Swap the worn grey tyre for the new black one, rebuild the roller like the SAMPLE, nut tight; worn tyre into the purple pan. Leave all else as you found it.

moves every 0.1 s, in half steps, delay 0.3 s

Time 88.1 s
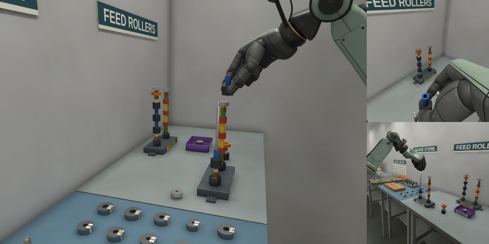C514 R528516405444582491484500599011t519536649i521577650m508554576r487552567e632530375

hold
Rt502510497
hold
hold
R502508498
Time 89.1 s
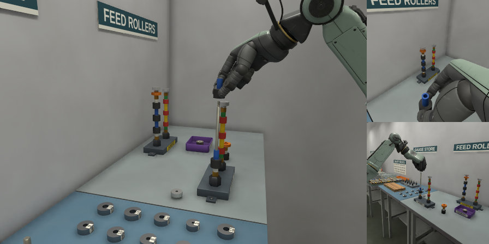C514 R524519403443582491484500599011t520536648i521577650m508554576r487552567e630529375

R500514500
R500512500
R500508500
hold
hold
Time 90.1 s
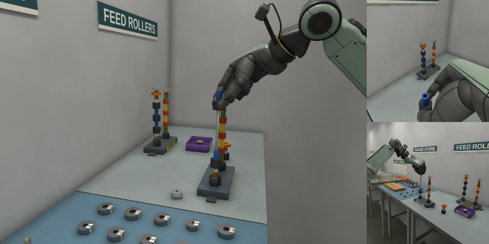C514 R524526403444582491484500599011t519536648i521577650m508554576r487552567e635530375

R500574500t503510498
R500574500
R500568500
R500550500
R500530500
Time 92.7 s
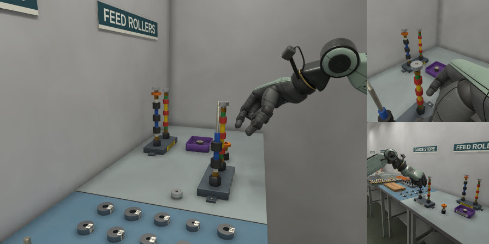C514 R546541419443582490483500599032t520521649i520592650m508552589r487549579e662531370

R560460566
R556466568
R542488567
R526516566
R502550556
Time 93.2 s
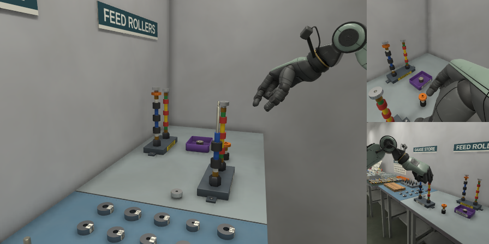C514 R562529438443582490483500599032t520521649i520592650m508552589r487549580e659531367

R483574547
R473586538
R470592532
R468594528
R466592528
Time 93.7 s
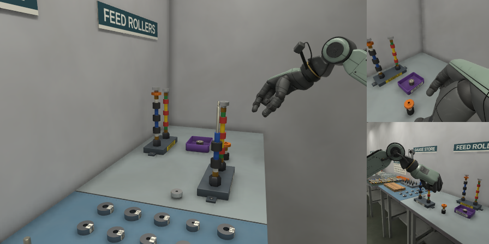C514 R563541452444582490483501599032t520521649i520592650m508552589r487549580e655531368

R466592528
R466592528
R470580524
R477562519
R487536509
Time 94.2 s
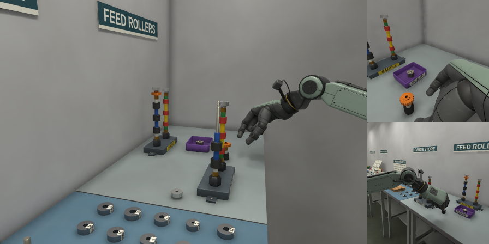C514 R553569461444582490483501599032t520521649i520592650m508552589r487549580e651531373

hold
hold
R500500498
hold
R490504499t500503500i500496500
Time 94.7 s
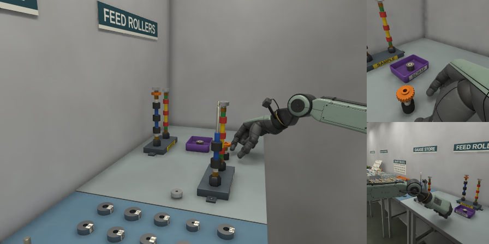C514 R550578464444582490483500599032t520521649i520592650m508552589r487549580e649531376

R470508496t500505500i500495500
R458510493t500505500i500495500
R456510493t500504500i500495500
R464508494t500504500i500494500
R484504497t500504500i501494500
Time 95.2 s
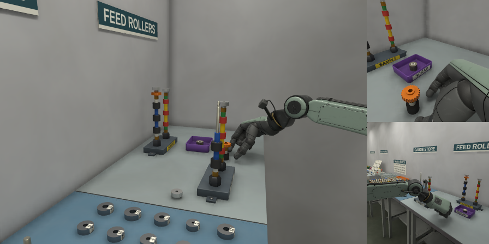C514 R546579463444582490484500599027t520524649i520588650m508552589r487549580e647531377

Rt500504500i501494500
Rt500504500i501494500
R500500500t499504500i500494500
Rt499504500i500494500
Rt500501500i500498500
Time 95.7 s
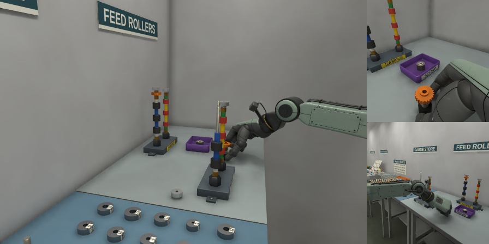C514 R540580462444582491484500599016t520531649i521578650m508552589r487549580e644531380

Rt501504499i501496499m500500499r500500499
Rt501508498i501492497m500500497r500500496
R500492498t501511497i502489496m500500496
R500472496m500500496r500500496
R503452488t501511498m500500496r500500497
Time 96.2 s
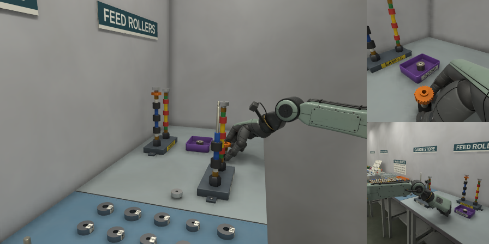C514 R540580462444582491484500599012t520533649i521575650m508552588r487549578e644531380

R510438469i501490498m500500496r500500497
R515432449m500500496r500501497
R518428437
R518426433m500500496r500501497
R518426433
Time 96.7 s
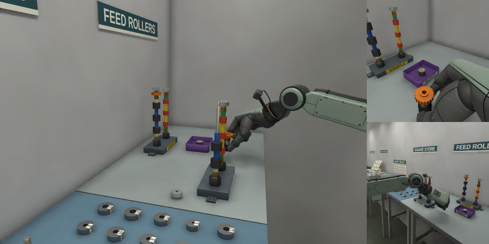C514 R542569457444582491484500599011t519533649i521575650m508552582r487549573e646531377

R518426433m500501497r500501497
R518426433
R517426431
R513424431
R500426432
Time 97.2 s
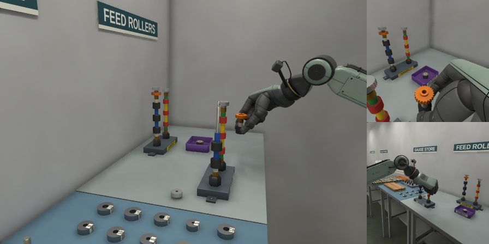C514 R547548439443582491484499599012t519533649i521575650m509553577r487551569e656531370

R482430433
R462434435
R442442440
R427448445
R421454451
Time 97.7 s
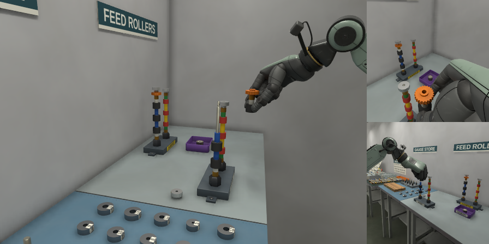C514 R548528420443582492484499599012t519533649i521575651m509553577r487551568e657531371

R425460457
R438470466
R456488475
R475508486
R488516493
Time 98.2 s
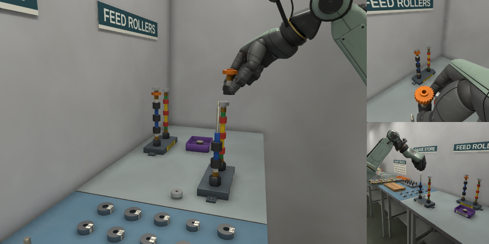C514 R528515406444582491484500599012t519533649i521575650m509553577r487551568e634530376

hold
hold
Rt503510498m500501499r500501499
R500500500
R500504500
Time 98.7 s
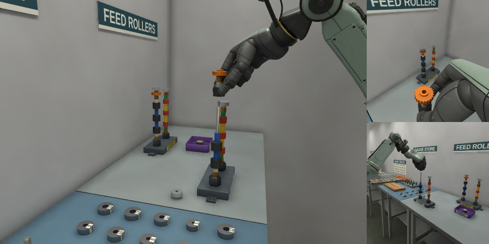C514 R524517403444582491484500599012t519533649i521575651m509553577r487551568e629529375

R500512500
R500518502
R500520502
R500520500
R502518498
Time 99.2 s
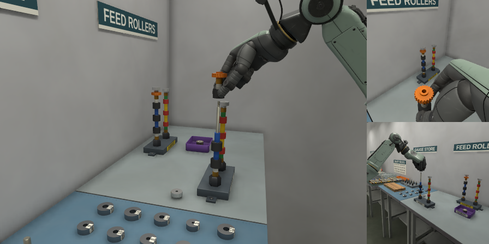C514 R523518404444582491484500599012t521533649i521575650m509554576r487552567e630529375

R502516500
R500514500
R500510500t500510498
hold
R500502500
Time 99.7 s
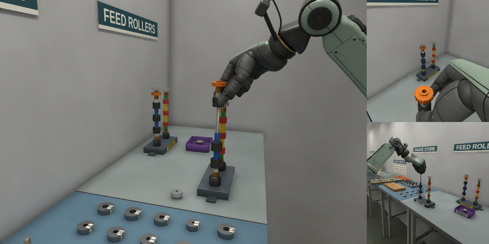C514 R524524404443582491484500599012t521533649i521575650m509554576r487552567e634530375

hold
hold
R500504500
R500512500
R500526500
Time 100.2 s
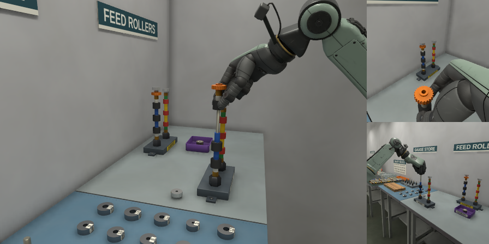C514 R524525404444582491484500599012t519533649i521575650m509554576r487552567e634530375

R500540500
R500550500
R500554500
R500542500
R500524500
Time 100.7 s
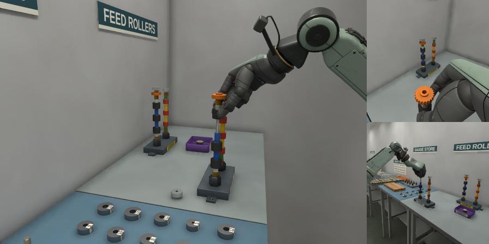C514 R524532404444582491484500599012t519533649i521575650m509554576r487552567e638531375

R500510500
Rt503511498
hold
hold
hold
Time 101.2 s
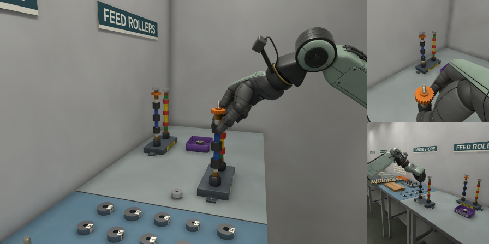C514 R524540404443582491484500599012t519533649i521575650m509554576r487552567e643531374

Rt501505499i501495499
R498500500t499500500i500499500
Rt500499500i500501500
hold
R500500500t501499500i500501500
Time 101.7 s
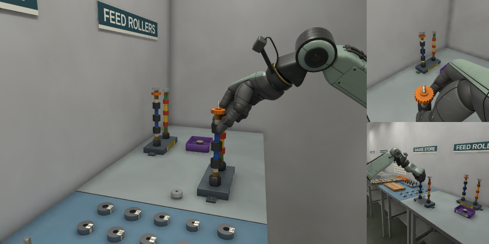C514 R524540404443582491484500599014t520532649i521575651m509554576r487552567e643531374

Rt500499500
Rt500495500i499505500m500500501r500500501
R504498500t500493499i499509499m500501504r500498505
R522498503t500491499i499511499m500498508r500499506
R540496507t499491500i499511500m499498509r500499506
R542488505500498498500t500493500i500509500m499498508r500499506
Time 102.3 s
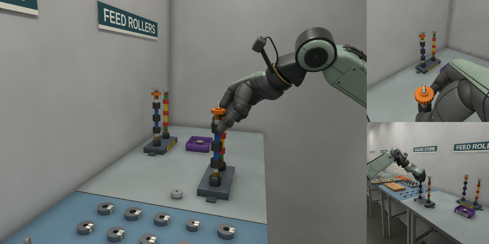C514 R524540404444582491484500599020t520528649i520580651m509554576r487552568e643531374

R532476502502498496500t500497500i500505500m500500505r500498505
R506454498505498492500m500500503r500499504
R480434493505496486500
R469434490505494484500m500500501
R471448490505494488500
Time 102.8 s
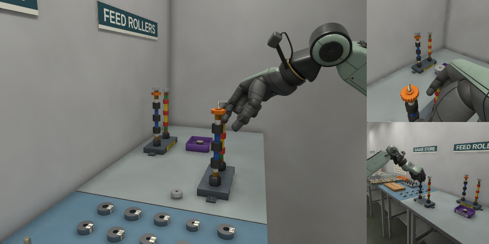C514 R532537405445583491483500598036t520518649i520593650m508552588r487549577e649531374

R484470495503496492500
hold
hold
hold
hold
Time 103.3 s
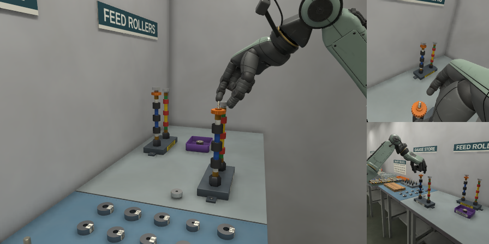C514 R527522403454589492478497598036t520518649i520594650m508552589r487549579e630529375

Rt500497501i501505501m500500505
Rt500488502i504515502m499506527
Rt500477501i506523501m498533551
Rt500475498i508520499m498563550
Rt500482497i507515497m501561528
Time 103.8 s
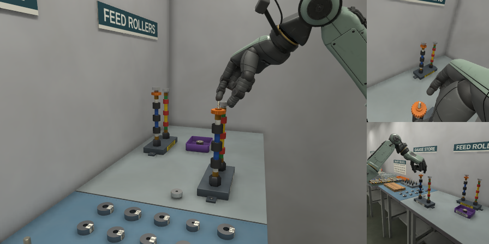C514 R527522403454589492478498598040t520516649i520597651m508552594r487549579e630529375

Rm503535505
Rt500497499i502504499m502516500
Rm501507500
R496498496t500501500i500498500m501496500
R481490481502496498500t500505501i500495501m500489500
